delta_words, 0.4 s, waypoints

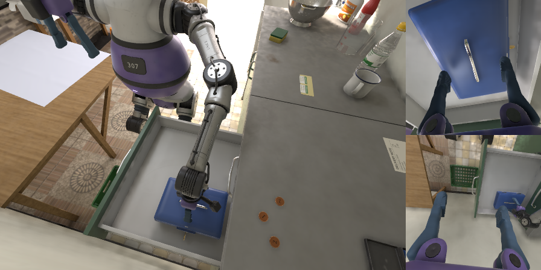R -328 278 468, 4 100 0, 91 -3 -41, 100. L -15 672 170, 0 100 0, -25 0 -97, 100. Camera 790, 3 82 57, 100 -3 0

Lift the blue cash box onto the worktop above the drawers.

R right 30 down 50 away 10 tipaway 1 cw 17 tipright 5 L down 30 tipaway 0
